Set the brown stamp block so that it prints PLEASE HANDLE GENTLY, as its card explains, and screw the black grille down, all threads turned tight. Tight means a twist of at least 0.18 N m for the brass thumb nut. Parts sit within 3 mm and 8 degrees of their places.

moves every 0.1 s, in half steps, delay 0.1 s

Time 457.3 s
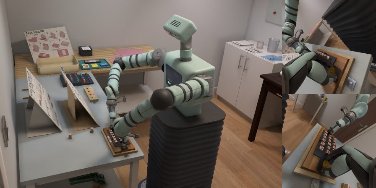C526 R472731614500600500499500400017t513525604i521555606m505555605e476668708 L491731567500600500497500400018t513477604i521447605m505446605e531634517

R506500502500590500500t505532485 L499498497500588500500i496519493m499517492
R504498501499594502500t509531485i496482493m499482491 L500498500498592499500i495519492
R503498499499594502500m498480490 L500498500497592501500t497473488i494521492
R500498500499594502500t516530486m498479490 L499498502499592502500
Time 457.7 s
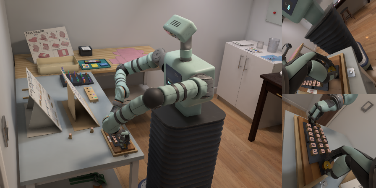C526 R473731614501600500438500421014t502528603i521552605m507557606e481680708 L491731567500600500436500423012t520472603i522446606m501448604e523638527

R503496499499594502500t518529486 L499498502500592500500t492475489i495522491e461500575
R505496498501588503500 L502498501497586501500t488477489i497521492
R511496494502554501500t513527487i497484494m496486494 L499498502499554502500t486478489i500525489m503514492
R512494492500518500500 L498496499499520502500t492476488i504523492m503514493
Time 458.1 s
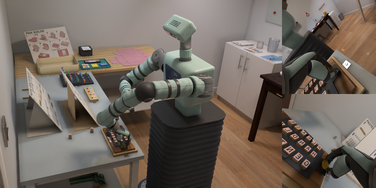C526 R472731615500600500403500474007t502533601i520553605m509552604e489696696 L491731567501600500403501476008t527468601i514444606m501451604e515637541

L498496499
Rt512516493i496481493m497484493 Li494522492m504514493
Rt509508497 Lt490480490m504515493
Rt505504499i497484494m499485493 Lt492483492i490516494m502515493
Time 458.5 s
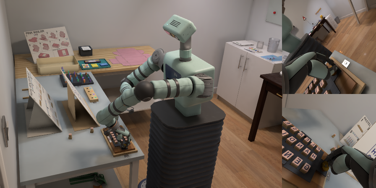C526 R472731614500600500402500478000t510551594i519552605m504551605e490698693 L491731568501600500402501480000t530463600i528450605m505449605e514637543

Rt502490505i500493497m502495496 Lt489494499i492508497m498508496
Rt500472510i501504500m502506500 Lt488511503i493495499m498497498
Rt500467510i501508500m502511501 Lt488520504i496490499m499492499
Rt499463510i500508500m501511501 Lt488523504i497491499m500493499
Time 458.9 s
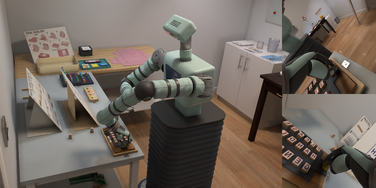C526 R472730614499600500402499478000t514546596i520555605m504553605e490698693 L491731567500600500402500480006t527464600i522446606m505444605e514637543

Rt500465507i500506500m502508500 Lt487525504i498493500m500495500
Rt500467505i500502500m501503500 Lt486513501i499498500m500498500
Rt499466504m500499500 Lt494501500m500501500
Rt499465503 Lt499496500m500501500
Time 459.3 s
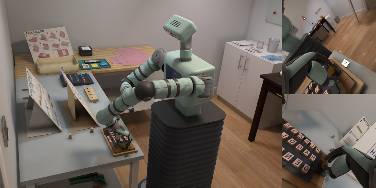C526 R472729613499600499402499478019t515530601i520561605m506562605e490698693 L490731567500600500402500480036t511487604i520438605m505438605e514637543

Rt498465502 Lt502495500
Rt498467501 Lt502497500
Rt499505500
Rt500518501
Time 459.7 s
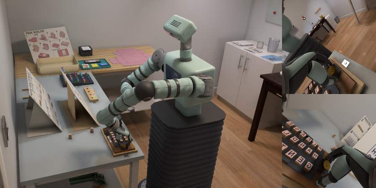C526 R473731614500600500403500478052t513497604i520561605m505560605e491699693 L490731567500600500402500480031t512482604i520439605m505439605e514637543

Rt500519500
hold
Rt500505499
R502486501 L503486499
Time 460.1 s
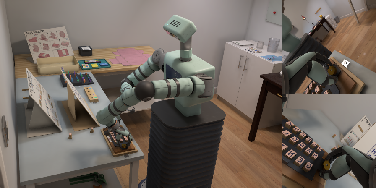C526 R473731614500600500403500478032t513516605i520561605m505560605e491698693 L490731567500600500402500480031t512482604i520439605m505439605e514637543

R502464501 L502464501
R501440507500496500500 L506440496500492500500
R500420522500482500500 L515420484500474500500
R495420539502466501500 L523422470500454500500
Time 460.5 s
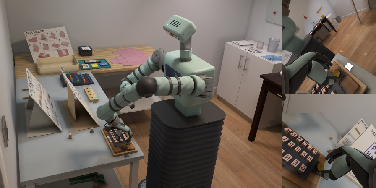C526 R473721615500600499403500474030t513518604i520561605m505560605e490698693 L491721566500600500403499475030t512482604i520439605m505439605e516631541

R491434559502450501500 L532440459500434500500
R491450570500440500500 L536456452501424498500e566464421
R493458566500442500500 L534466453501426498500
R492464557500450500500 L532470459501432498500
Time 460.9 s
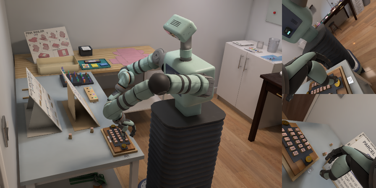C526 R471708628500600500420499440030t513518604i520561605m505560605e487685711 L497709557500600499427499432030t513482604i520439605m505439605e528620525

R493474545500460500500 L528476464503442499500
R494480530500474500500 L521478470502452501500e562496452
R497490514501488498500 L519482475500462500500e555502460
L514488482501474498500
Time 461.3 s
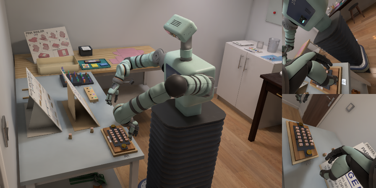C526 R470704636499600500438500422030t513518604i520561605m505560605e491674727 L503705550499600500461500408030t513482604i520439605m505439605e543616512

R502496501500500500500 L507492492501488498500
hold
hold
hold
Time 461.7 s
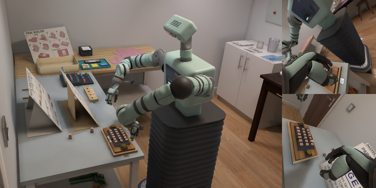C526 R469703636500600500438500421030t513518604i520561605m505560605e491673728 L504704548500600500469500405030t513482604i520439605m505439605e548616509

hold
hold
hold
hold
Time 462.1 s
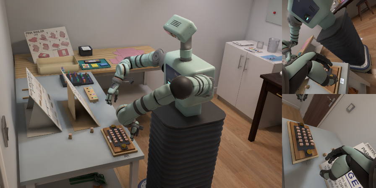C526 R469703636500600500438500421030t513518604i520561605m505560605e491673728 L504704548500600500469500405030t513482604i520439605m505439605e548616509

hold
hold
hold
hold
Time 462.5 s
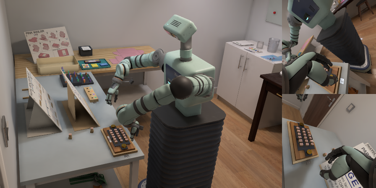C526 R469703636500600500438500421030t513518604i520561605m505560605e491673728 L504704548500600500469500405030t513482604i520439605m505439605e548616509

done
